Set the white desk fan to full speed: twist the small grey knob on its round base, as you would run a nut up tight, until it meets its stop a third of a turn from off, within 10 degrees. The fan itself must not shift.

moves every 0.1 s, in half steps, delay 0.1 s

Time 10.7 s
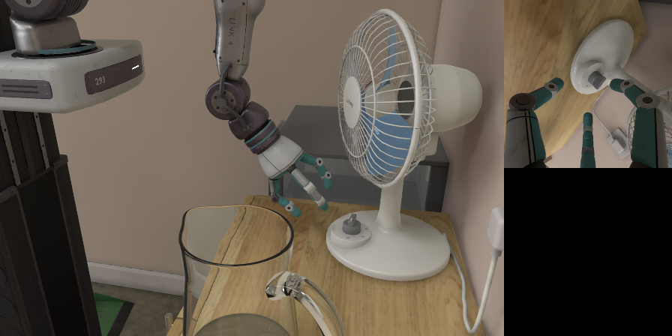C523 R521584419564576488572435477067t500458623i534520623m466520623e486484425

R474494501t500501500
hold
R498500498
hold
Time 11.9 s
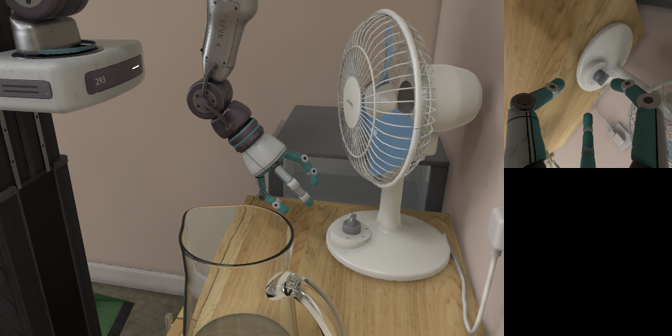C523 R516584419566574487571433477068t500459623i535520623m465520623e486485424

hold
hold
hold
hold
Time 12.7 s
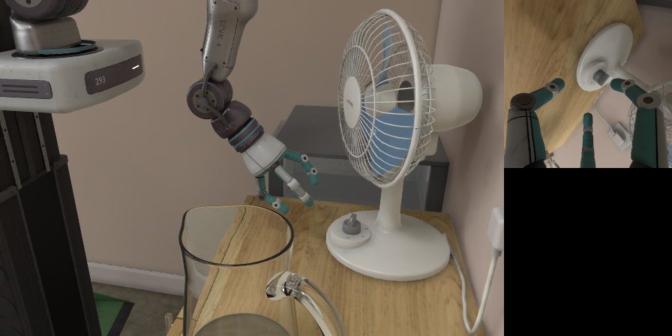C523 R516584419566574487571433477068t500459623i535520623m465520623e486485424

done
